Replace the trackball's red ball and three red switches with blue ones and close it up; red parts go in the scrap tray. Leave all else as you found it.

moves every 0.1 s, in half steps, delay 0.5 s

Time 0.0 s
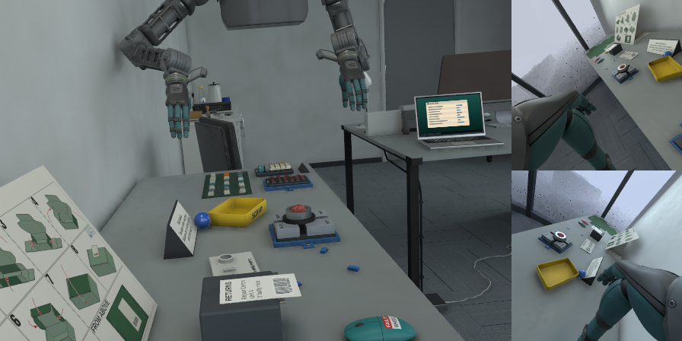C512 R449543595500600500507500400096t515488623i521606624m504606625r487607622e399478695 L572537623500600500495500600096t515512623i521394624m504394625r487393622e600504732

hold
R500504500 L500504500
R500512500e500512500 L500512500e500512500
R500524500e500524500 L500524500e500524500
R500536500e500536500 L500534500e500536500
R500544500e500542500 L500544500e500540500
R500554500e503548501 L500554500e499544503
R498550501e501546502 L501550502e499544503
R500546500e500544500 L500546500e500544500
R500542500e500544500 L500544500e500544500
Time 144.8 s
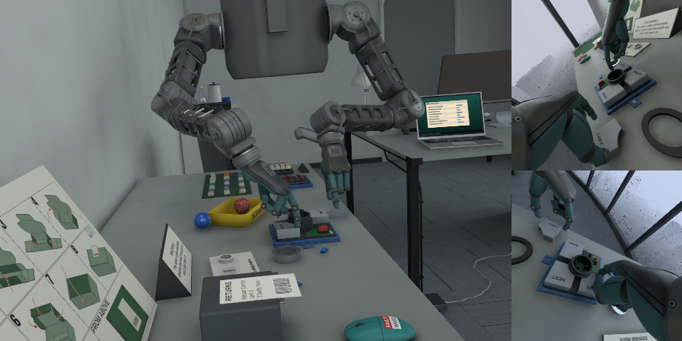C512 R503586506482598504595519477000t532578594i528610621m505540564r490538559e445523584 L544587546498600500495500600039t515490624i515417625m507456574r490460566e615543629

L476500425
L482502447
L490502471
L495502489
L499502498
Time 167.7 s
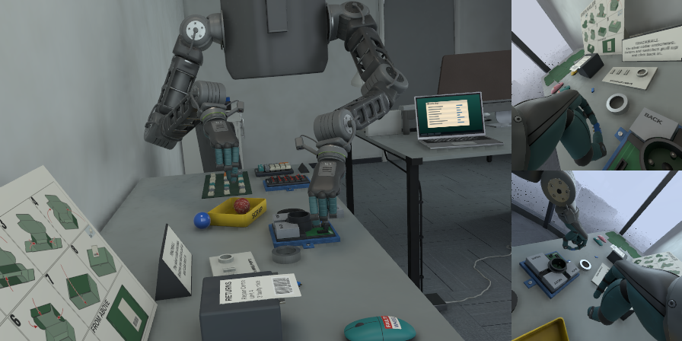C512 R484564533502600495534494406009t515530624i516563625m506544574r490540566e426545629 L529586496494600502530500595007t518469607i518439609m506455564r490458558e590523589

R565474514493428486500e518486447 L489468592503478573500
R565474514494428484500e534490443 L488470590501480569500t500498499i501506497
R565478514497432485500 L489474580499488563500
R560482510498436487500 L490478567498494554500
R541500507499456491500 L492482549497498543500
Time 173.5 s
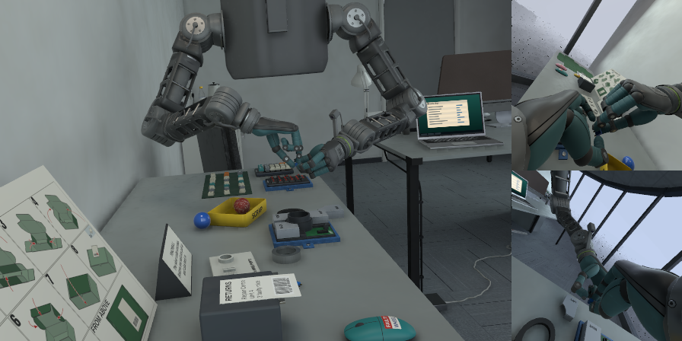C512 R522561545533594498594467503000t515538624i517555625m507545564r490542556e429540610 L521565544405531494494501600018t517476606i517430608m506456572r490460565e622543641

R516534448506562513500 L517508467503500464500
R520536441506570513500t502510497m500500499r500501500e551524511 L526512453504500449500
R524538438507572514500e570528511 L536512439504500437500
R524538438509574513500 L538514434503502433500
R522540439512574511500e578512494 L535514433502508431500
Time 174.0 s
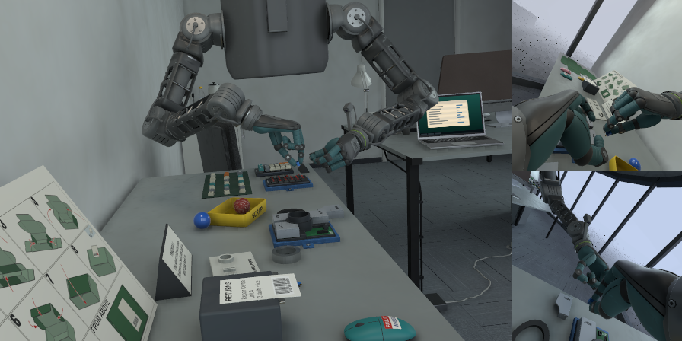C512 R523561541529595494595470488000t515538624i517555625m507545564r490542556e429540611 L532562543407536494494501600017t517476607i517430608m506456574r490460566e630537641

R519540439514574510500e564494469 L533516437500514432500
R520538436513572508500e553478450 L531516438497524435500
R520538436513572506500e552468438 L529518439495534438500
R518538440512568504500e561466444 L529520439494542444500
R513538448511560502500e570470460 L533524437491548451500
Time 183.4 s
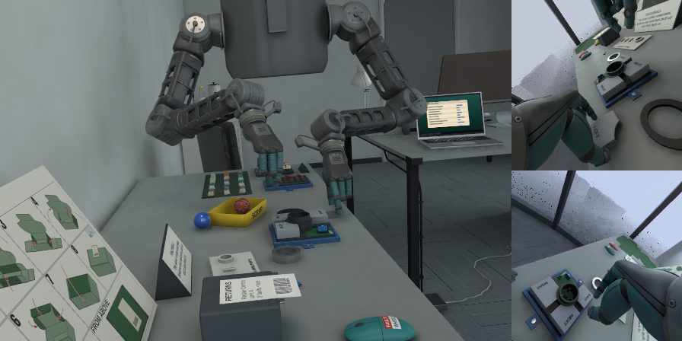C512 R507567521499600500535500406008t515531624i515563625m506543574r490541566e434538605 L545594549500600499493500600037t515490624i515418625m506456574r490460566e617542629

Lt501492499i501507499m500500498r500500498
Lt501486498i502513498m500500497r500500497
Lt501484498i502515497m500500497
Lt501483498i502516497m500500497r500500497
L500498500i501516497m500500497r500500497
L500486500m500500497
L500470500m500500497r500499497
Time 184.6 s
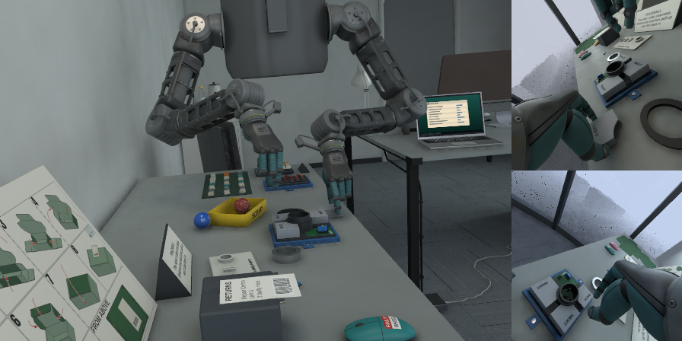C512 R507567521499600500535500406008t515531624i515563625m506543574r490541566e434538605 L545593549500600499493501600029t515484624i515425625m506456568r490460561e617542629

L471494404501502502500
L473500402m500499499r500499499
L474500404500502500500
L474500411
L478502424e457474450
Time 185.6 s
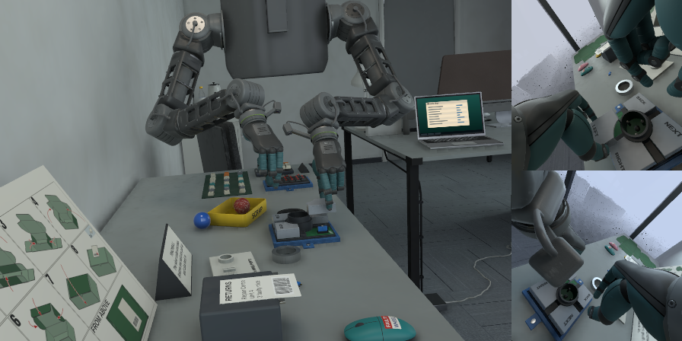C512 R507567521499600500535500406008t515531624i515563625m506543574r490541566e434538605 L535580514500600500495500600029t515484624i515425625m506455563r490457556e599536605

hold
L500500500
hold
hold
hold
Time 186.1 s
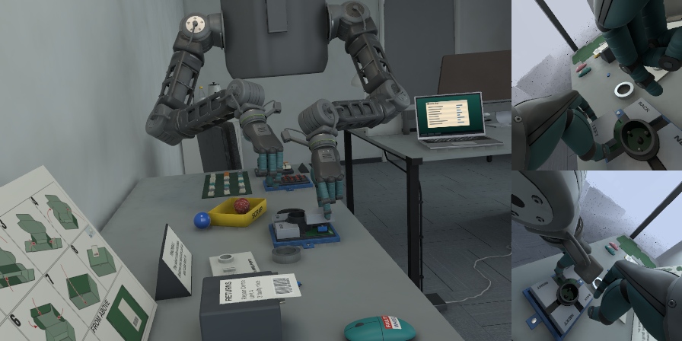C512 R507567521499600500535500406008t515531624i515563625m506543574r490541566e434538605 L534584510500600500495500600029t515484624i515425625m506455563r490457556e595534601

L500512500499500498500
L502524499
L500530500
L499524498
L498514501499500498500
L497506502
hold
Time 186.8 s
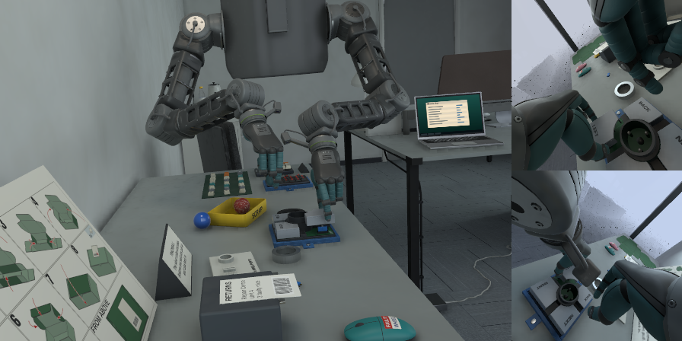C512 R507567521499600500535500406008t515531624i515563625m506543574r490541566e434538605 L534585509500600500495500600029t515484624i515425625m506455563r490457556e595534601

L500504500
hold
hold
hold
hold
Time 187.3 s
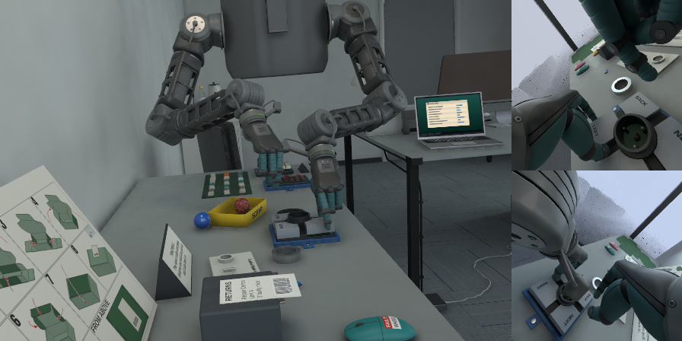C512 R507567521499600500535500406008t515531624i515563625m506543574r490541566e434538605 L533590510501600499495501600029t515484624i515425625m506455563r490457556e593535602

hold
Lt500492499i501508499
Lt501500500i500501500
Lt500502500i500498500
Lt500504500i500496500
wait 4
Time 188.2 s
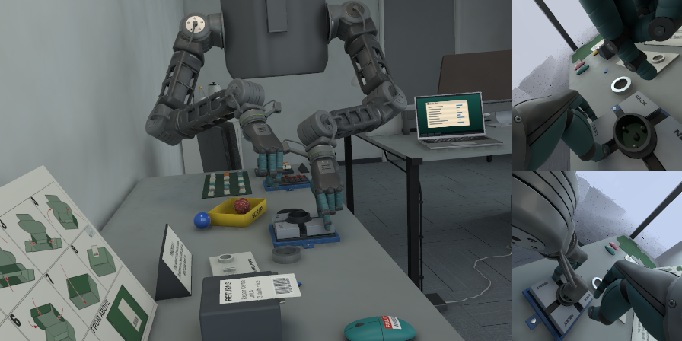C512 R507567521499600500535500406008t515531624i515563625m506543574r490541566e434538605 L533590510501600499495501600030t515485624i515424625m506455563r490457556e593535602

L499494503t500503500
L499484503
L501476502
L500472500t500504500
L502478492t500499500m500501504r500501503
L503488479i500499500m500500506r500501505
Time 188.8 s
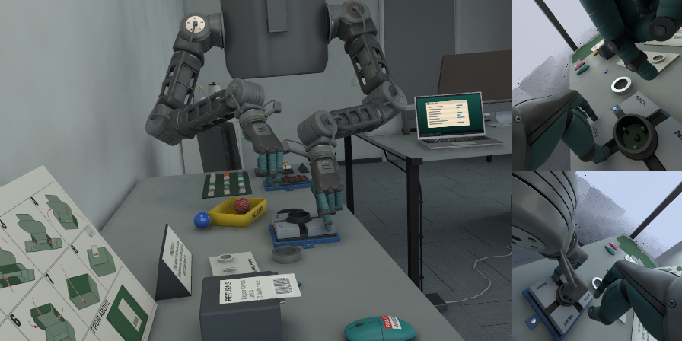C512 R507567521499600500535500406008t515531624i515563625m506543574r490541566e434538605 L533590509501600499495501600034t515487624i515420625m506455563r490457556e593535602

L503496469m500500506r500501505
L504504466t500498500m500500506r500501506
L505510475m500501505r500501505
L503514486m500501504r500501504
L501518497
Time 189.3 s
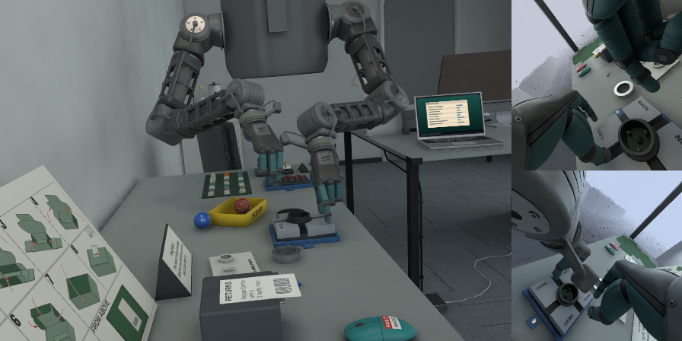C512 R507567521499600500535500406008t515531624i515563625m506543574r490541566e434538605 L534585509501600499495501600037t515490624i515420625m506456564r490457556e594534602

L499520503m500500501
L501522504
L502528506
L501532509
L502530511
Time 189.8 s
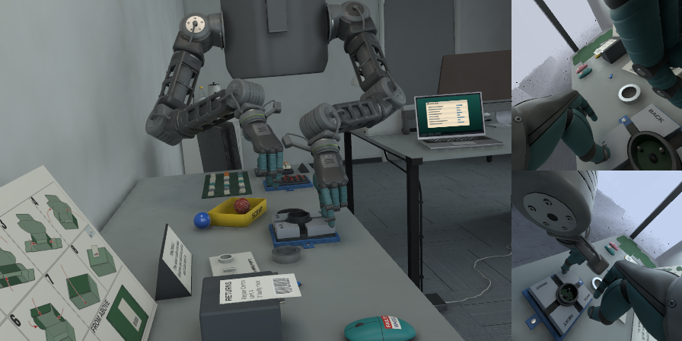C512 R507567521499600500535500406008t515531624i515563625m506543574r490541566e434538605 L534586503501600499495501600034t515487624i515419625m506457573r490459565e591532598

L503522512t502496501
L504508509t503495501
L504494507t503495501
L502482503e513496498
L500476500t501499500
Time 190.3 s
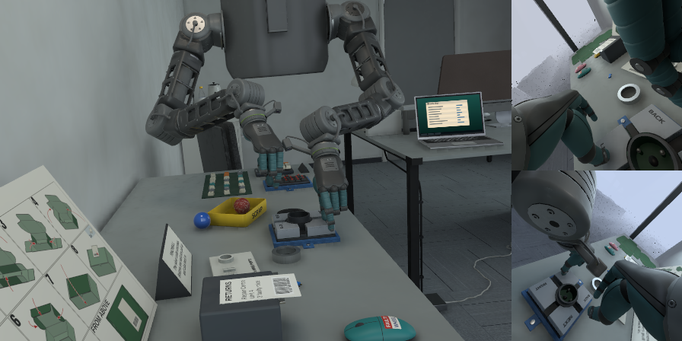C512 R507567520499600500535500406008t515531624i515563625m506543574r490541566e434538605 L534587502500600500496500600037t513490624i515419625m506457574r490459566e590532598

Lt499502500
L500496500
hold
hold
Lt505499500i500496500m500500501
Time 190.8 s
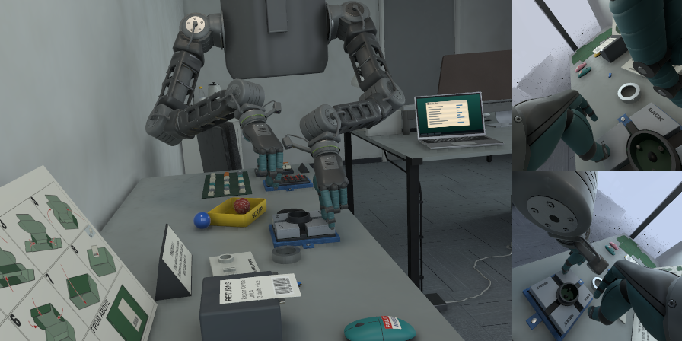C512 R507567521499600500535500406008t515531624i515563625m506543574r490541566e434538605 L534586503501600500495500600032t516485625i515419625m506457574r490459566e591532598

Lt529485499i502481498m499501515r500501507
Lt550461486i505459489m498472546r499492534
Lt550439469i508449478m497419545r495451554
Lt522430455i509460478m499398516r493406533
Lt491443461i508477483m500420487r494404498
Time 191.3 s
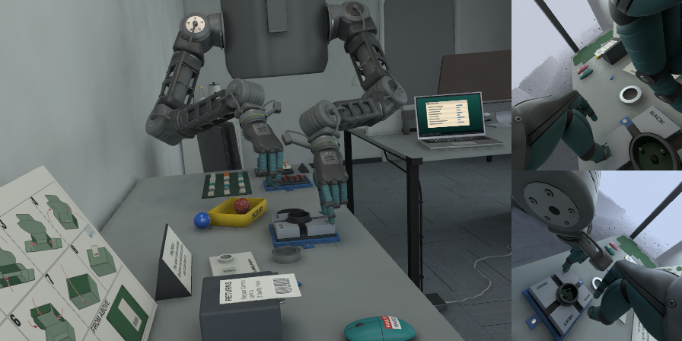C512 R507567521499600500535500406008t515531624i515563625m506543574r490541566e434538605 L535584503501600499495501600034t515487625i515419625m506457574r490459566e592531598

Lt484467477i505490490r496439476
Lt490487491i502497496m500492494r499479483
Lt498503505i501507506m500519511r500505503
Lt493512514i502519516m501576514r503554522
Lt483518517i502525519m501603477r507598499
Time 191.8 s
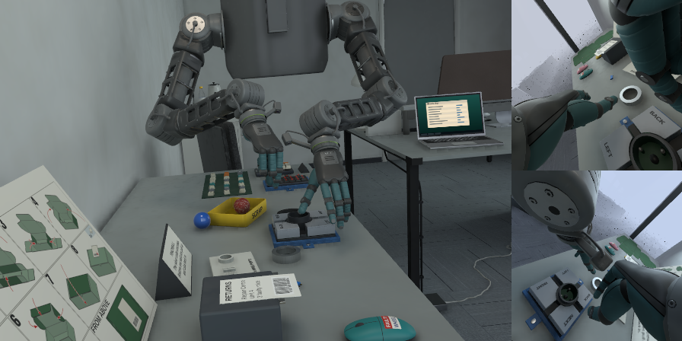C512 R507567521499600500535500406008t515531624i515563625m506543574r490541566e434538605 L535584503501600499495501600037t573419590i524364604m504371620r484394621e592531598

Lt473518513m501581443r507592457
Lt477509506r507553442
Lt486505501i501504502
Lt492506497i500507503m500500492
Lt502508497i500506503r500499494
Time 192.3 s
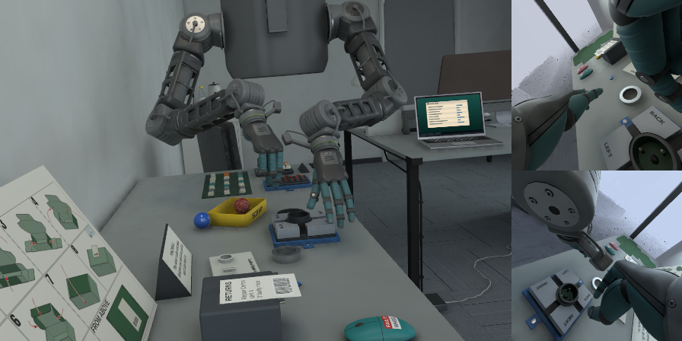C512 R507567521499600500535500406008t515531624i515563625m506543574r490541566e434538605 L534584503501600499495501600006t557407586i528370609m505401626r484388618e592531598

R501504502500502500500t500486500i500514500 L500490500t501505501
R501512504500508500500t500482500i500518500 L500474500t501503500r500499497
R503526508500516500500 L503466508503514501500t499502500
R502540511499522498500t500492500 L504470524507536500500
R504548514499528498500 L508482538511556498500
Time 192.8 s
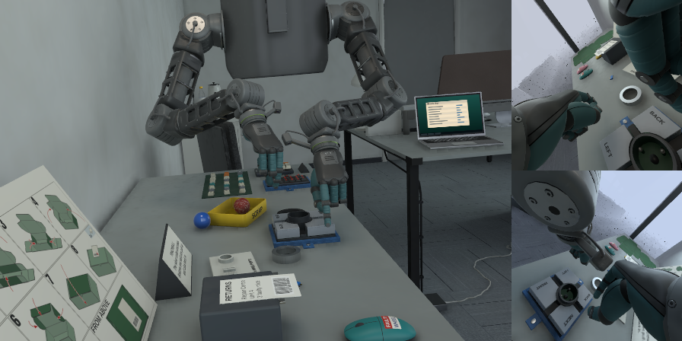C512 R507567521499600500535500406008t515531624i515563625m506543574r490541566e434538605 L534584503501600499495501600000t533418595i529388620m505460565r490463563e592531598

R506550516500530500500 L507492546515568497500
R504544514500526500500 L506498549515574497500
R503530508500518500500 L505500550514576496500
R501518504500510500500 L504502553513576491500
R499508503 L504502553512576489500
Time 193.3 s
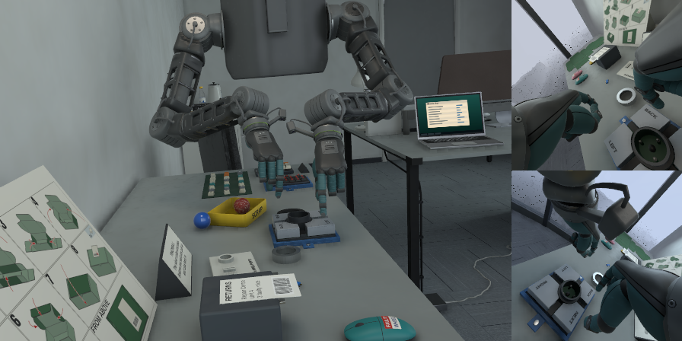C512 R507573522500600500523500403034t515513624i515581625m506543574r490541566e436541608 L535578506501600502512498599000t532422595i529390622m505460564r490462559e596530598

R498504501500502500500 L505500550512574489500
R500502500 L505502547511568491500
L503506537507554493500
L501518523506534494500
L501520512502516496500
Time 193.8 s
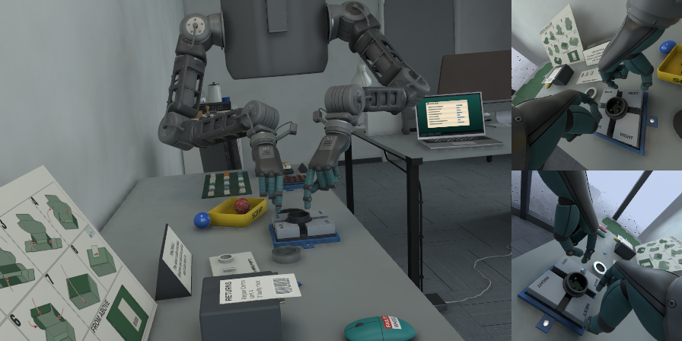C512 R508582525500600500506500400035t515513624i515581625m506543574r490541566e441545612 L537577519512599509569485570000t532422595i529390622m505460564r490462559e608527598

L499512503
L501504502
L500502500
hold
hold
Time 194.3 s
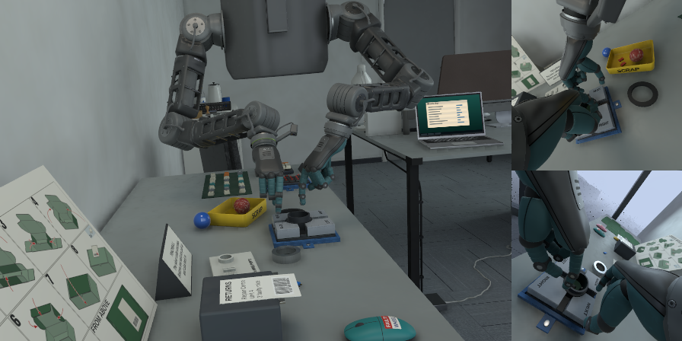C512 R508582525500600500505500400035t515513624i515581625m506543574r490541566e441545613 L539579528523597507592476530000t532422595i529390622m505460564r490462559e610524596

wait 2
R500512500 L499510498
R500524500 L497522499
R499530503 L498528501
R499528503500498500500 L500528500
R500526500 L502528499
R499524498 L503532501502500499500
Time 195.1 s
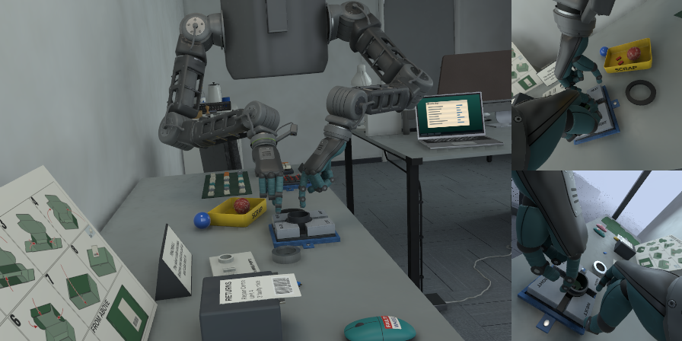C512 R508582525500600500505500400035t515513624i515581625m506543574r490541566e441545613 L539580529523597507592476530000t532422595i529390622m505460564r490462559e610524596

L503534505i498497499
Ri499503501
R496504501i499504501 Li497495498
Ri499505501 Li497494498
Rt500506500i500501500 Li496494498
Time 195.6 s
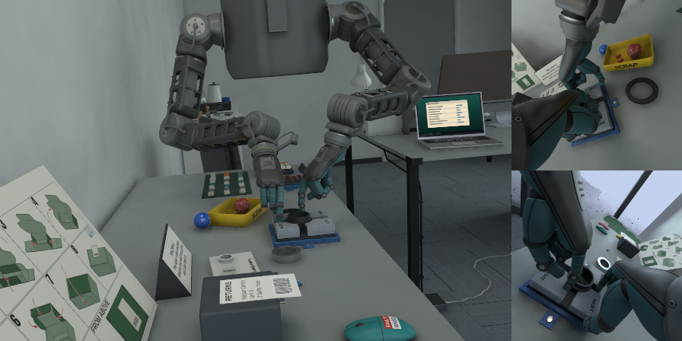C512 R508589525500600500506500400034t515513624i516580625m506543574r490541566e441545614 L538585528521598506593478530000t532422595i531393622m505460564r490462559e608525597

Li496493498
Li495493498
Rt500507499i501492499
Rt501520497i502479496m500500497r500500497 Li494492498
Rt502532492i504467490 Li494492498
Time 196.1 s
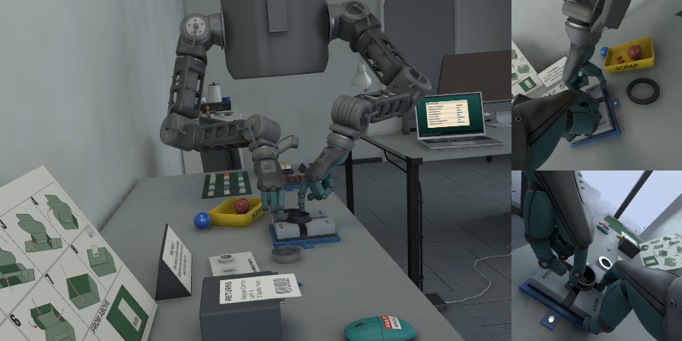C512 R509590525500600499506499400033t515513624i515578626m506543574r490541566e442546615 L538585527517598506594482529000t532422595i532393622m505460564r490462559e609526598

Rt503536490i505465489m500500497r500500497 Li493493498
Rt503537489i505465488m500500497r500500497 Li493492497
Rm500500497r500500497 Li493492497
Rm500500497 Li493490496
Rm500500497r500500497
Li493490496
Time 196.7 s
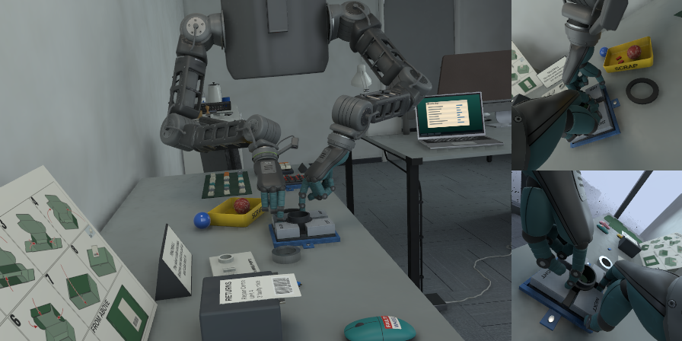C512 R509590525500600500506500400028t515516624i515575625m506544571r490541563e442546615 L538585528517598506594482528000t532422595i531392622m505460564r490462559e609526598

Rm500500497r500501497 Li493489496
hold
Rm500500497r500501498 Li493490496
Li495492496
Li496492496
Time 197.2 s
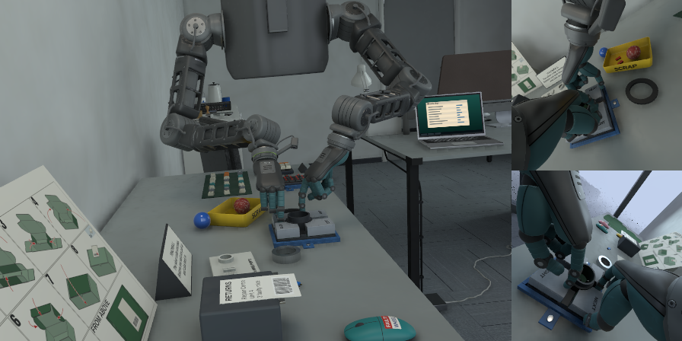C512 R508590525500600500506500400028t517517624i519575626m506544567r490541559e442546615 L538585528517598506594482528000t532422595i529392622m505460564r490462559e609526598

R501498502t502536489m500501499r499501499
R501494502e496496493 Li497493496
R501490502
R500486500 Li498495497
R500484500 Li498497498
R500480500 Li499497499
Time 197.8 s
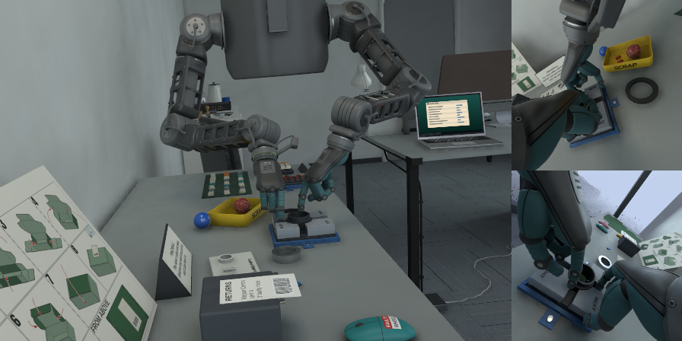C512 R508590525500600500506500400028t517517624i519575626m506544563r490542556e442546615 L538586528518598506594481528000t532422595i527387620m505460564r490462559e609526598

Li499499500
Rt505536489i500464487 Li499500500
Li499497499
Li499497499
Li500496499
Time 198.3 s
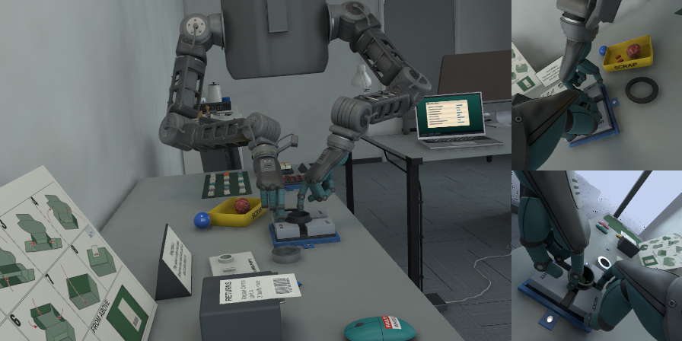C512 R508588525500600500506500400028t516517624i519575626m506545563r489543555e441545614 L538586528518598506594481529000t532422595i527387619m505460564r490462559e609526598

hold
hold
R496502505 Li499498500
Rt501536489i506465488
Li499499500
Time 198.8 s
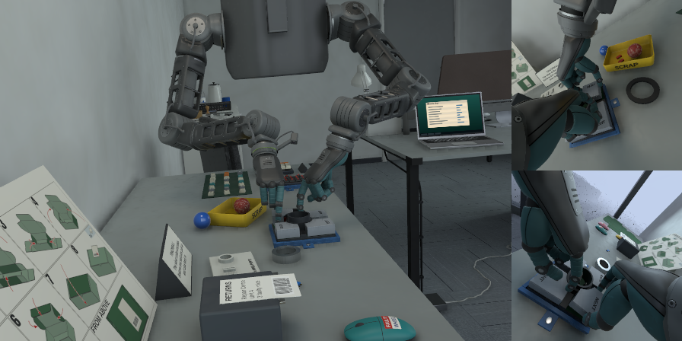C512 R508587525500600500506500400028t519517624i514575625m506545563r489543555e441545613 L538586527519598506594481529000t532422595i528388620m505460564r490462559e608526598

R498500501 Li499500501
hold
R498492501t502531491i500469490 L503524508i499500501
R498478504t502527493i498473492
R484468501t503524495i498476494
R461466500t503522496i500478495
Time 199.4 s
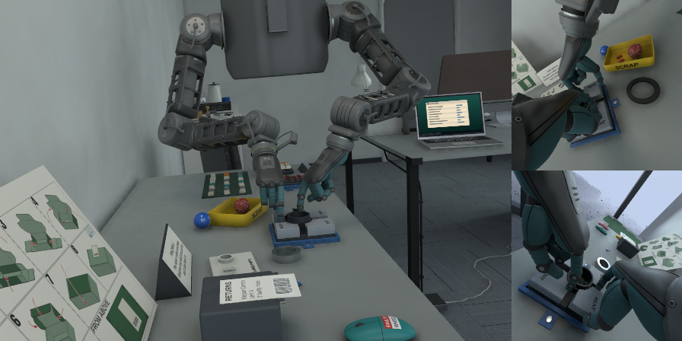C512 R508588525500600500506500400028t517517624i519575626m506545563r489543555e441545614 L538586527518598506594481529000t532422595i529388620m505460564r490462559e608526598

R450472497t502521496i502480496
R454482500t501520496i503481496 Li498500500
R469490501t500519496
R485498503i503482497
R494500502t499518497 Li498499499
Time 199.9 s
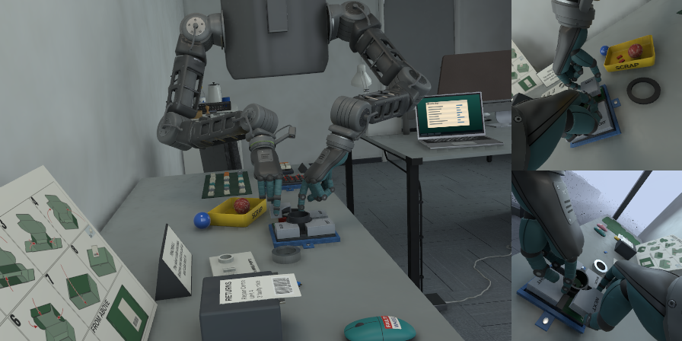C512 R506583525500600500506500400029t517517624i514575625m506545563r489543555e440545613 L538586527518598506594481529000t532422595i529389621m505460564r490462559e608526598

hold
Rt500517497i502482496
Li498500501
Li498501501
hold
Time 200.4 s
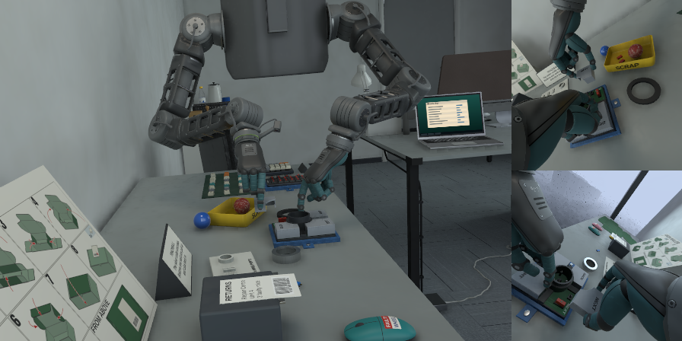C512 R498579525500600500506500400029t517517624i515576626m506545563r489543555e433543614 L538586527518598506594481529000t532422595i529389621m505460564r490462559e608526598

hold
R486510497
R473522492 Li499500501
R454538485
R443548480
R443552480497500499500
R454546485
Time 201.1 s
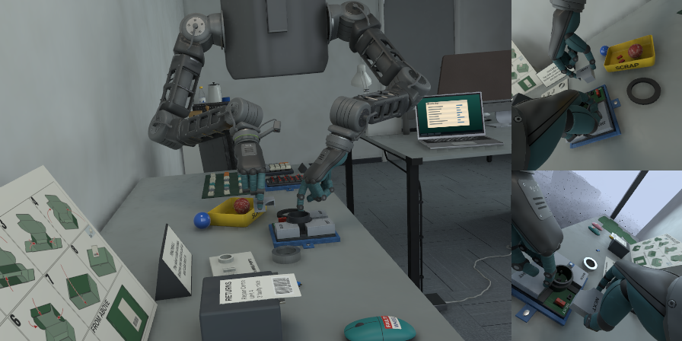C512 R498579524500600500506500400029t516516624i515575625m506545563r489543555e433543614 L537586527518598506594481529000t532422595i529390621m505460564r490462559e608526598

R474538493
R489528498
R499516503 Li498499500
R499508503
R499502503 Li498499499
